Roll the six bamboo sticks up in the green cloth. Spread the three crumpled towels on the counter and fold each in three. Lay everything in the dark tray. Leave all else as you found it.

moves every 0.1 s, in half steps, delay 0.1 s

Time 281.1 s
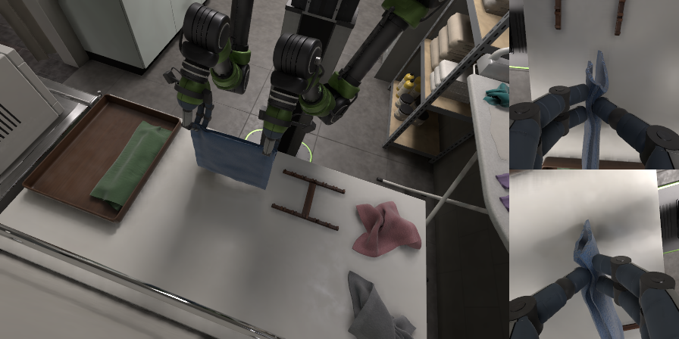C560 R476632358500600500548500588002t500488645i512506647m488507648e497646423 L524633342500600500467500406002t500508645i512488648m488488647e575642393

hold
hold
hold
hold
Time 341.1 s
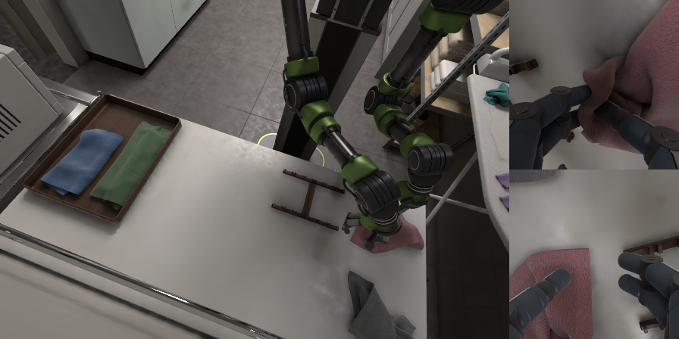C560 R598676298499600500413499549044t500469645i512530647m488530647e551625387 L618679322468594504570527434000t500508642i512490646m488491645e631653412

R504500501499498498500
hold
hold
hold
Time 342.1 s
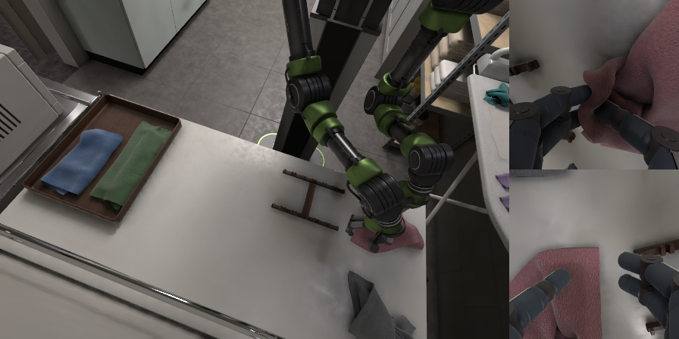C560 R598677298500600500413500548044t500469645i512530647m488530647e551625387 L617679323467594504570527434000t500508642i512490646m488491645e631653412

hold
R502500501
R509504502
R516510500501502502500
R523514500
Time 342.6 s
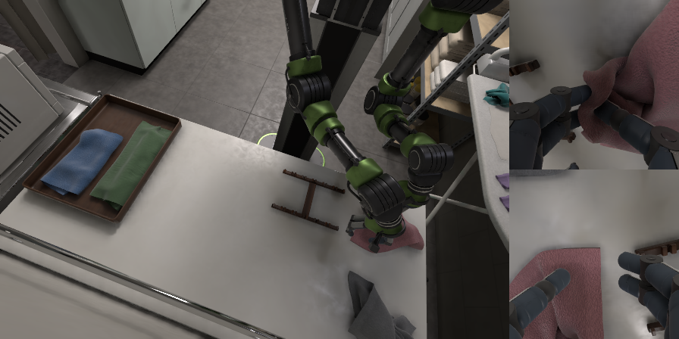C560 R600678297500600500413500549044t500469645i512530647m488530647e552624387 L617679323467594504570527434000t500508642i512490646m488491645e631653412

R529520499501504502500
R531526500501504502500
R529532501501504502500
R523532500500504500500
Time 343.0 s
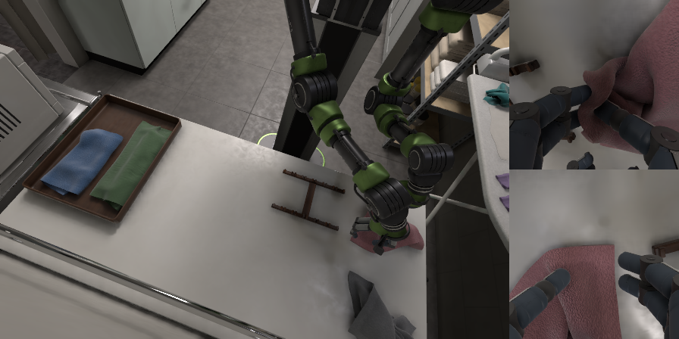C560 R605682297498600501414498551044t500469645i512530647m488530647e556621385 L617679323467594504570527434000t500508642i512490646m488491645e631653412

R516530500
R511528501
R506522500498502501500
R502518501
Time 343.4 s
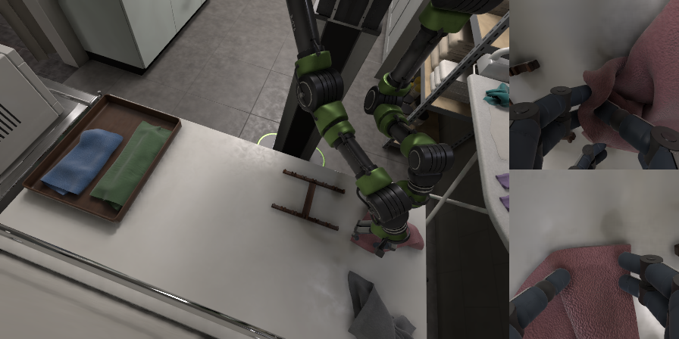C560 R608688297498600501415498552044t500469645i512530647m488530647e558618383 L617679323467594504570527434000t500508642i512490646m488491645e631653412

R501512502500502500500
R501508502
hold
hold
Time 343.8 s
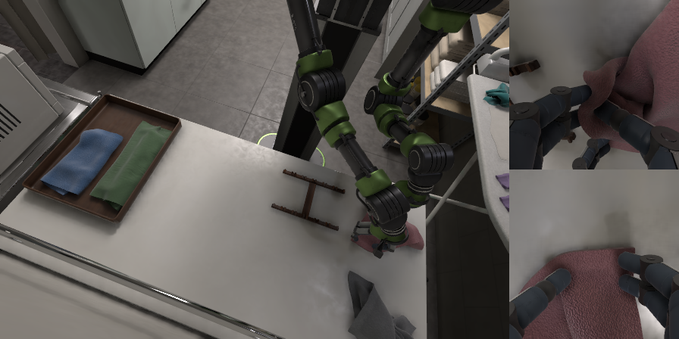C560 R608689296499600501415498553043t500470645i512530647m488530647e558617382 L617679323467594504570527434000t500508642i512490646m488491645e631653412

hold
Rt500503501i500496500m500495500
Rt500504501i500495500
Ri500495500m500495500
R497502505t500505500i500495500m500495500
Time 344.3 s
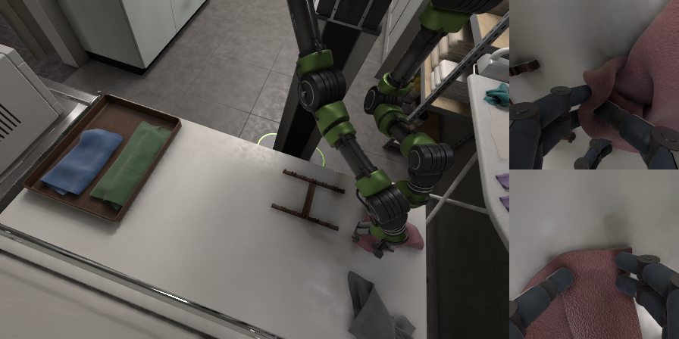C560 R608689296499600501415499553036t500473646i512526647m488526647e558617382 L617679323467594504570527434000t500508642i512490646m488491645e631653412

Rt500505500i500495500m500495500
Rt500505500i500495500m500495500
Rt500505500i500495500m500495500
Rt500505500i500495500m500495500
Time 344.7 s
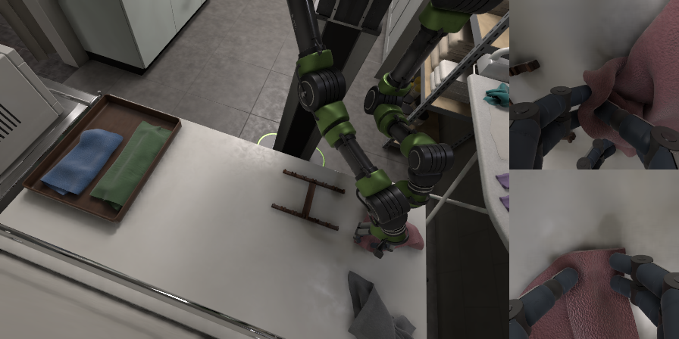C560 R608689296499600501415499553025t500478645i512520647m488520647e558617382 L617679323467594504570527434000t500508642i512490646m488491645e631653412

Rt500505500i500495500m500495500
Rt500505500i500495500m500495500
Rt500505500i500495500m500495500
Rt500505500i500495500m500495500
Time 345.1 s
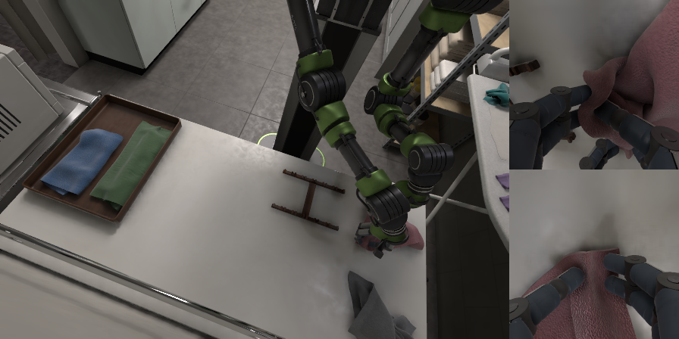C560 R608689296499600501415498553014t500484645i512515647m488515647e558617382 L617679323467594504570527434000t500508642i512490646m488491645e631653412

Rt500505500i500495500m500495500
Rt500505500i500494500m500494500
Rt500505500i500494500m500494500
Rt500505500i500494499m500494499
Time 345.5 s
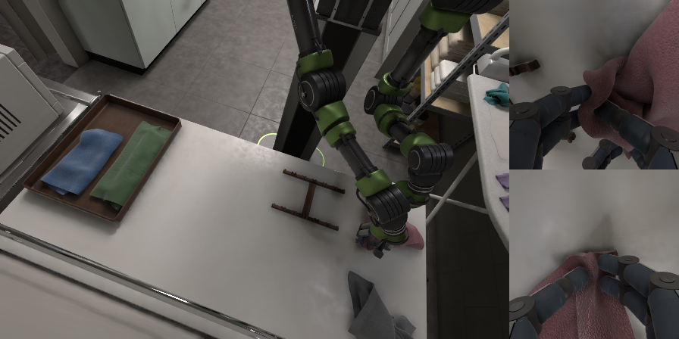C560 R608689296499600501415498553004t500488645i512510647m488510647e558617382 L617679323467594504570527434000t500508642i512490646m488491645e631653412

Rt500505500i500494499m500493499
Rt500499500i500493499m500493499
Rt500499499m500493499
Rt500500499i500493499m500492499
Ri500497499m500497499
Rt500508497i500494497m500494497
Rt500514495i500490495m500490495
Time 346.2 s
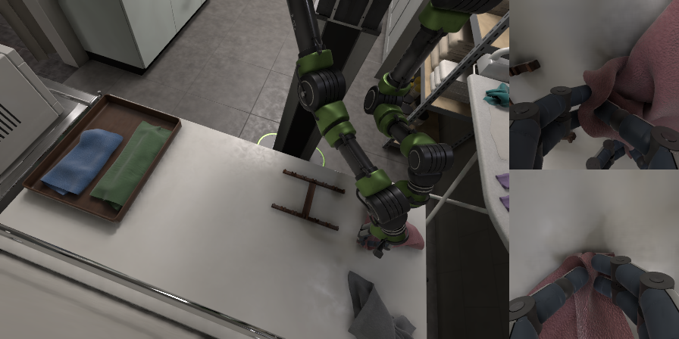C560 R608689296499600501415498553001t500488645i512506647m488506647e558617382 L617679323467594504570527434000t500508642i512490646m488491645e631653412

Rt500517492i500487493m500487493
Rt500517493
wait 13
R497498505 L499496502
R495492505 L498494501
R493482506500502500500 L500488500498502499500
R491470506500504500500 L502482499497502497500
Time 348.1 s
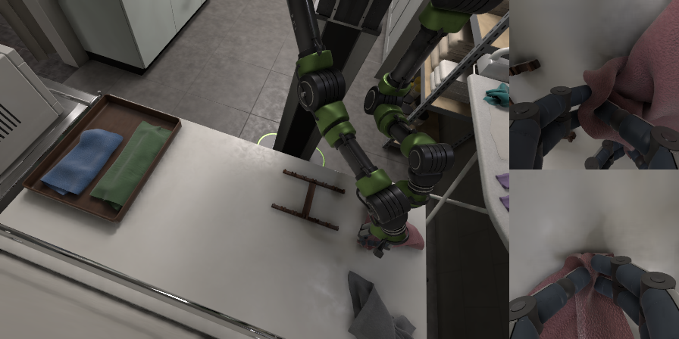C560 R608688297498600501415498553001t500488645i512506647m488506647e558618383 L617679322468595504570527434000t500508642i512490646m488491645e631653412

R489456505500506500500 L506476498495504495500
R487450507500506500500 L508472498496506493500
R486446508501508498500 L510468497496508491500
R484446510503512497500 L510466497496508491500
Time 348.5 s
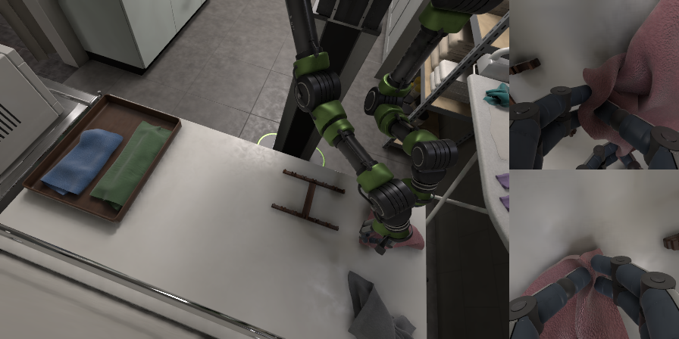C560 R606679297499600502418499557001t500488645i512506647m488506647e556621385 L619673322472596503569522431000t500508642i512490646m488491645e631653411

R482446511503514495500 L510466497497508490500
R482446511505516495500 L510466497497510490500
R480448511505518495500 L512464497499510488500
R480448511507518494500 L512464497499510488500
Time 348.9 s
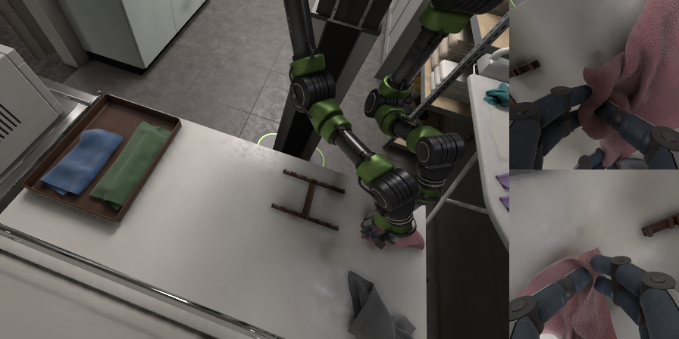C560 R603670299503600504424499565000t500488645i512505647m488506647e554624387 L621668321478598503566517427000t500508642i512490646m488491645e630653408

R482452511507516494500 L512466497497510490500
R484458510507514494500 L510472499497508490500
R488470509503512495500 L508478500498506492500
R492478508501508498500 L504484499500504494500
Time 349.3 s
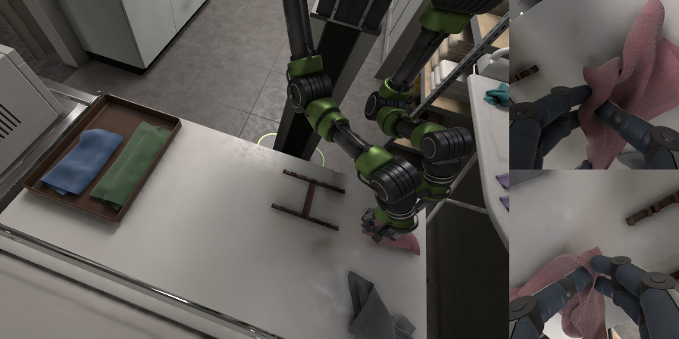C560 R600663300507600507429500571000t500488645i512505646m488506647e552625388 L623663320484599502563512423000t500508642i512490646m488491645e630653405

hold
R497494503502502499500 L501496502
hold
hold
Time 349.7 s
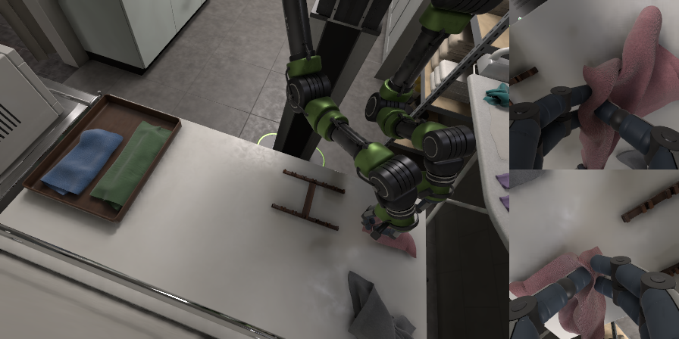C560 R600662300507599507430500572000t500489645i512505646m488506647e552625388 L624662320485599503563512423000t500508642i512490646m488491645e630653404

hold
hold
R498488501498500501500 L498488501496502501500
R498476499494500502500 L497476497495504503500
R496452493491500504500 L496454491491508504500
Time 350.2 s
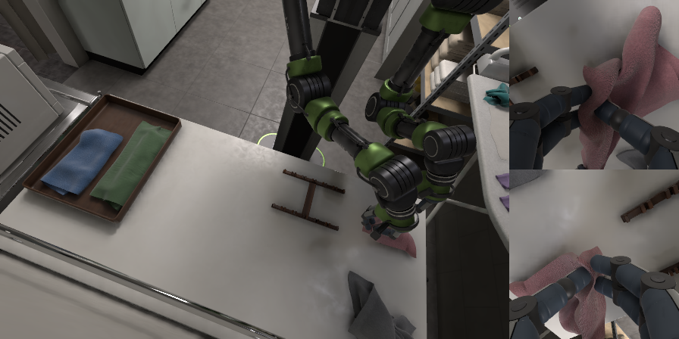C560 R600661300507600507430500572000t500489645i512505646m488506647e552625388 L624661319484599502562511422000t500508642i512490646m488491645e630653403

R493434489487500506500 L493434487487512506500
R488416487485500506500 L491416482483514505500
R484406486483500507500 L488406478481516505500
R481400484485500504500 L487402474480518503500
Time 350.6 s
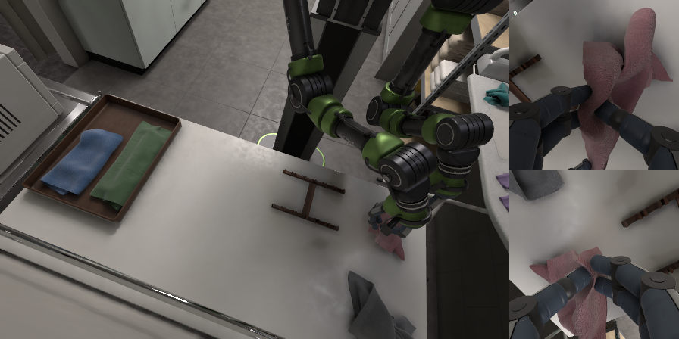C560 R598648297503600498430504572000t500488645i512505646m488506647e553624386 L622648316481598494556506417000t500508642i512490645m488491645e629652396

R479400483488502501500 L485400475482520503500
R473402484489502499500 L481400474484520500500
R467400486491502496500 L477400475483518498500
R462402489493504496500 L470402479482518496500
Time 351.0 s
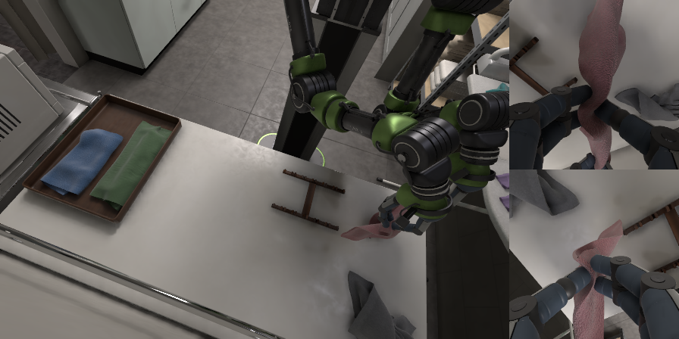C560 R594631294503600491431509572000t500488645i512505646m488506647e553620382 L619631311479597486545497411000t500508642i512491645m488491645e628648383

R454404491492506494500 L462406483482516494500
R447410495492506494500 L454410483484518494500
R439414497494508491500 L448414483484518494500
R426428501496510493500 L437426481488522495500
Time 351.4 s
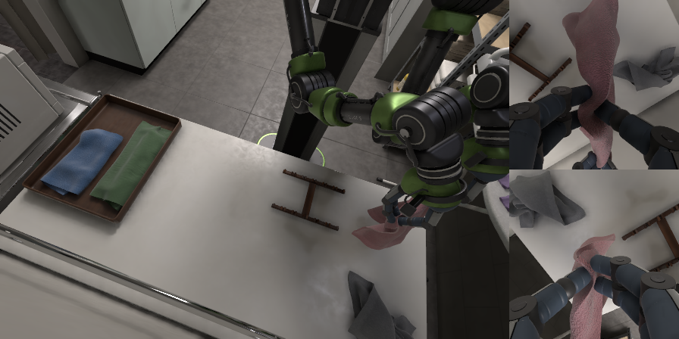C560 R584613292508599485435516574000t500488645i512505646m488506647e550616378 L611613306481596478534485407000t500508643i512491645m488492645e623642370

R417442505498512494500 L427442482493524496500
R406458512501512498500 L416460487497524497500
R401468518503514497500 L409470493497524497500
R398478523505514497500 L407478500499522496500
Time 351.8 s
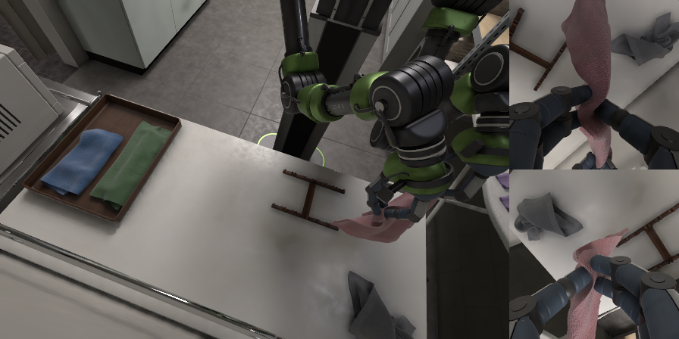C560 R570606293509599485440517578000t500488645i512505646m488506647e542615375 L598606303480596478521482404000t500508642i512491645m488492645e615636362

R399482525505514497500 L405480502498520494500
R399484525505516497500 L404484505500518494500
R399488527507516496500 L404486505501516496500
R398490527507516496500 L403488507501516496500
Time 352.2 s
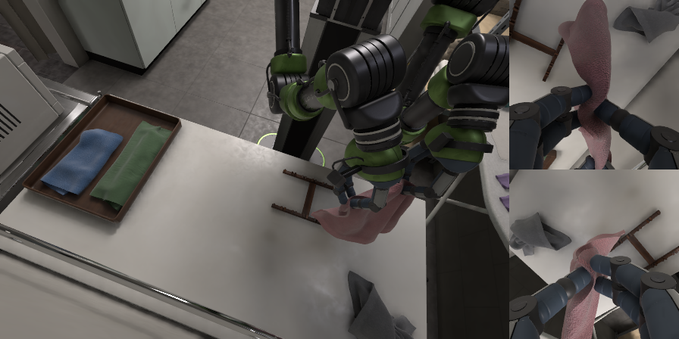C560 R552603297510599487448516584000t500489645i512505646m488506647e533616375 L582604304481596481509482402000t500508642i512491645m488492645e605633361

R398492527506516498500 L403492507501516496500
R399494527504518499500 L403494507501518496500
R400496528504518499500 L402496505501516496500
R400498528503518497500 L402496505501516496500
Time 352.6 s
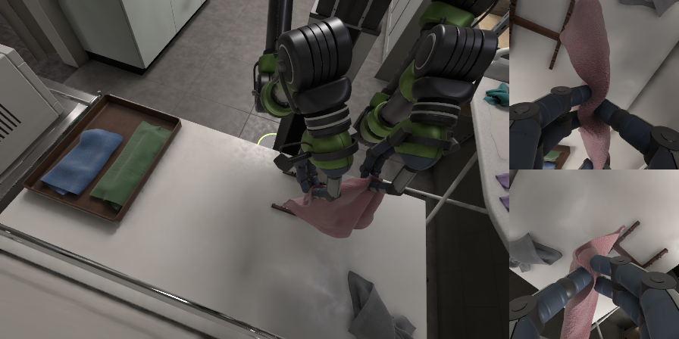C560 R532602302510599489459514590000t500489645i512505646m488506647e524618376 L562603304483597484498483401000t500508642i512491645m488492645e595629362

R399498527504518499500 L400498506501516496500
R399500527502520499500 L401500508501516496500
R399500527502522499500 L401500508501516496500
R400502528502522499500 L401502508501516496500
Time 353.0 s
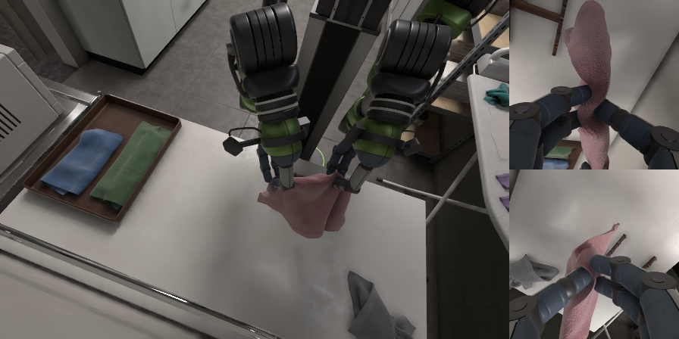C560 R514603306510599490471513595000t500489645i512505646m488506647e514619378 L544603305484598486488484402000t500508642i512491645m488492645e586625363

R400502528502522499500 L401502508501516496500
R402504528502522499500 L401504508503514495500
R402506528502524499500 L401504510503514497500
R406506527502524499500 L403506509503512497500
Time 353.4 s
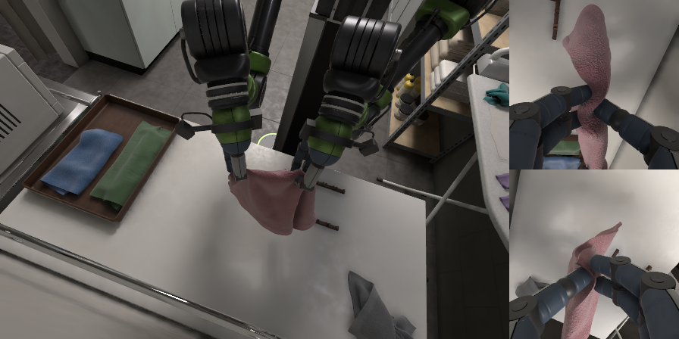C560 R498604310510599489482512598000t500489645i512505646m488506647e505620382 L529604306486598489479487403000t500508642i512491646m488492645e578620365

R412506527502522499500 L409506509501512498500
R422506525502520499500 L420506509501512498500
R433506522502518499500 L430506508501510498500
R445506519502516501500 L444506507502508499500
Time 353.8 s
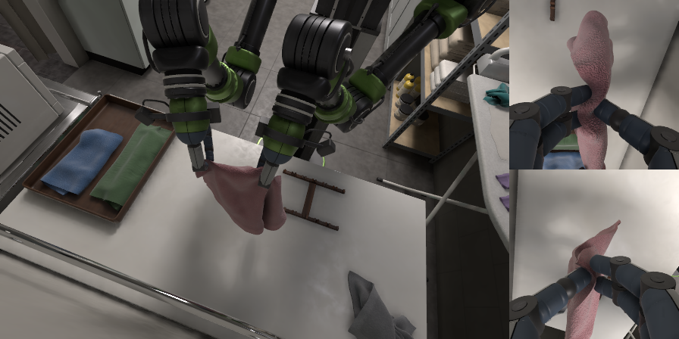C560 R483605315509599489495511599000t500489645i512505646m488506647e498621385 L513605307488599492472489405000t500507642i512490646m488492645e571614366

R458504513502512501500 L456504505502506499500
R472504510501508502500 L470504504
R481502507500506500500 L480502503
L490500503500502500500
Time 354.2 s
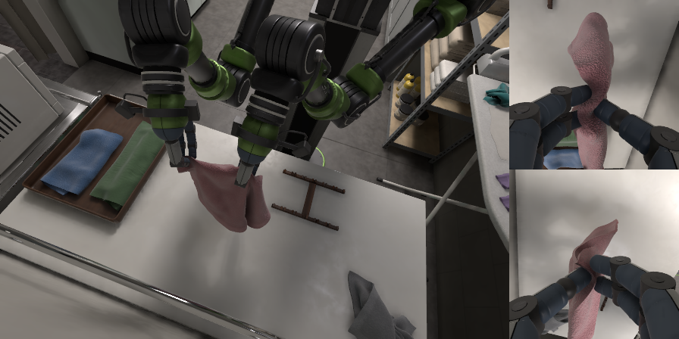C560 R476606316508599489501510599000t500489645i512505646m488506647e495621386 L506606308489599493470490405000t500507642i512490646m488492645e568612367

hold
R502498501
hold
hold
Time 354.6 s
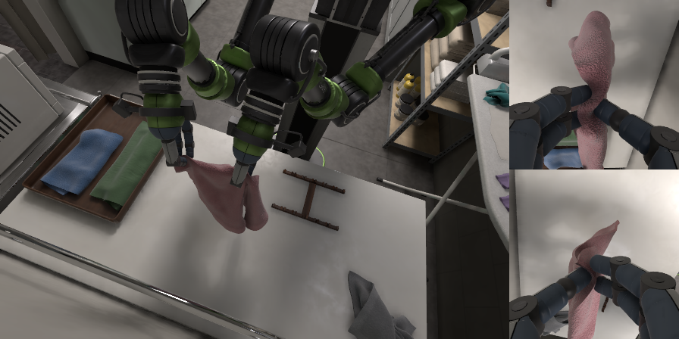C560 R476606316509599489502510599000t500489645i512505646m488506647e495621387 L505606308489599493469490405000t500507642i512490646m488492645e568611367

hold
hold
R507496502 L507498502
hold
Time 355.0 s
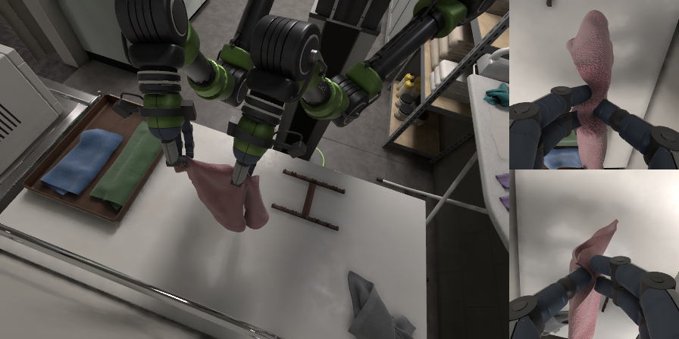C560 R476606316508599489502510599000t500489645i512505646m488506647e495621387 L505606308489599493469490405000t500507642i512490646m488492645e568611367

hold
L504498501
L504498501
hold
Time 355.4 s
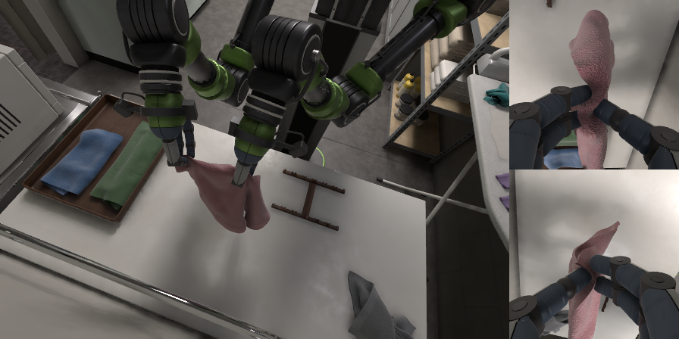C560 R476606317508599489502510599000t500489645i512505646m488506647e495621386 L506606308489599493469490405000t500507642i512490646m488492645e568612367

hold
hold
hold
hold
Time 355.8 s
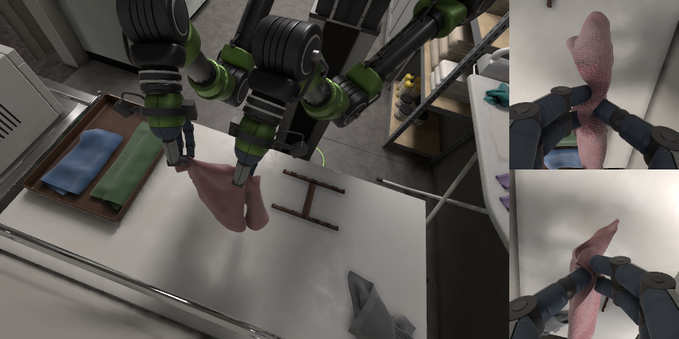C560 R476606317508599489502510599000t500489645i512505646m488506647e495621386 L506606308489599493469490405000t500507642i512490646m488492645e568612367

hold
hold
hold
hold
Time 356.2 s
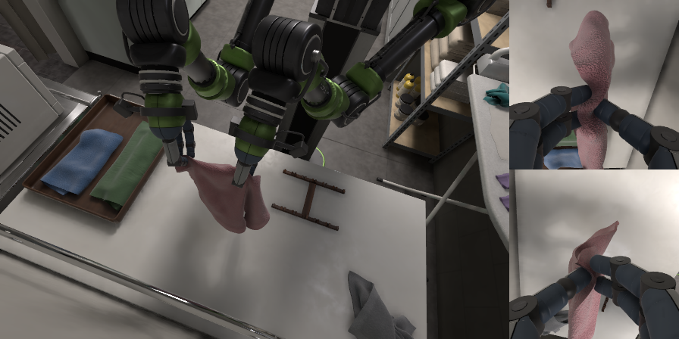C560 R476606317508599489502510599000t500489645i512505646m488506647e495621386 L506606308489599493469490405000t500507642i512490646m488492645e568612367

hold
hold
hold
hold
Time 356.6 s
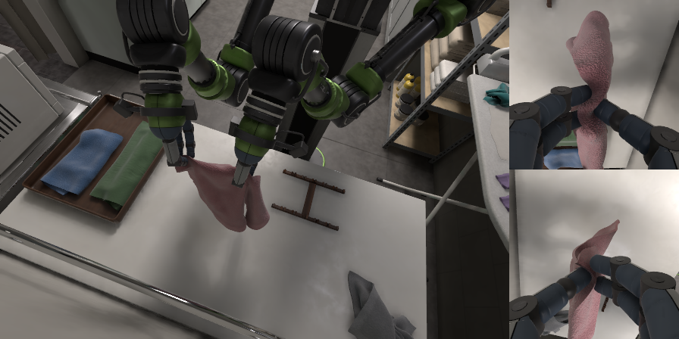C560 R476606317508599489502510599000t500489645i512505646m488506647e495621386 L506606308489599493469490405000t500507642i512490646m488492645e568612367

hold
hold
hold
hold
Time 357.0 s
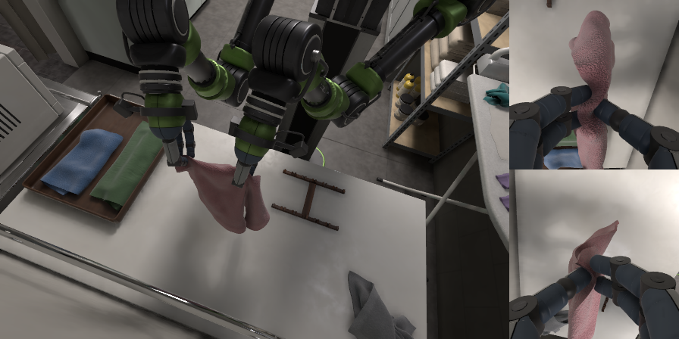C560 R476606317508599489502510599000t500489645i512505646m488506647e495621386 L506606308489599493469490405000t500507642i512490646m488492645e568612367

hold
hold
hold
hold
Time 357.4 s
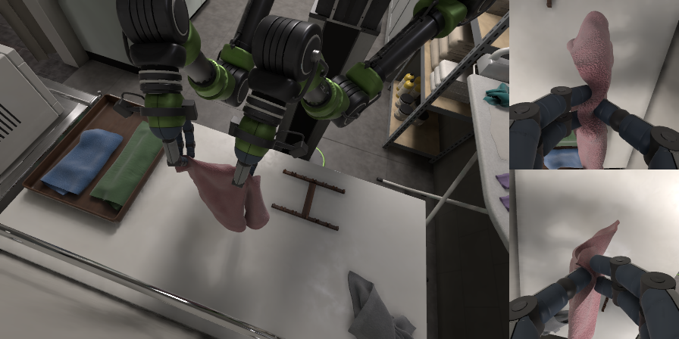C560 R476606317508599489502510599000t500489645i512505646m488506647e495621386 L506606308489599493469490405000t500507642i512490646m488492645e568612367

hold
hold
hold
hold
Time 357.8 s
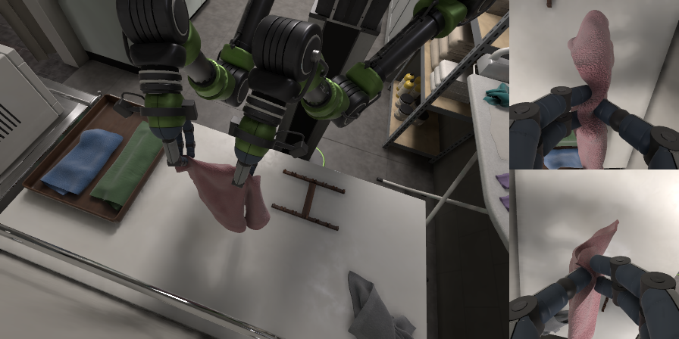C560 R476606317508599489502510599000t500489645i512505646m488506647e495621386 L506606308489599493469490405000t500507642i512490646m488492645e568612367

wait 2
R506498498500496500500 L504498501498498501500
R509498494500492500500 L509498502498494501500
R510500485500486500500 L513500503501490502500
R513502478500480500500 L518502504501486504500
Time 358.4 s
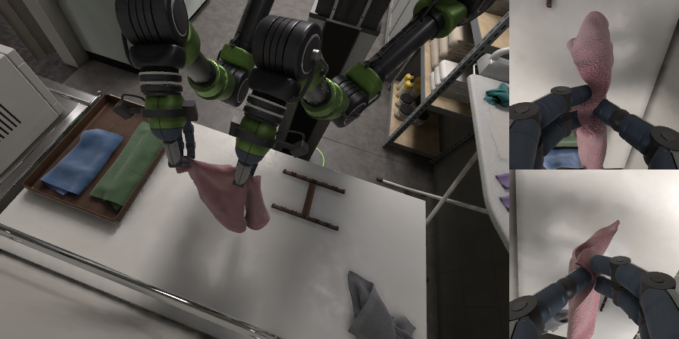C560 R477606315509599490496510599000t500489645i512505646m488506647e495621386 L507607308488599492473490404000t500507642i512490646m488492645e569612367

R516506473500474500500 L521506503501484504500
R519510470500470500500 L523510502499482504500
R519512470500468500500 L522514505501480502500
R519516470498468501500 L520516505501480502500
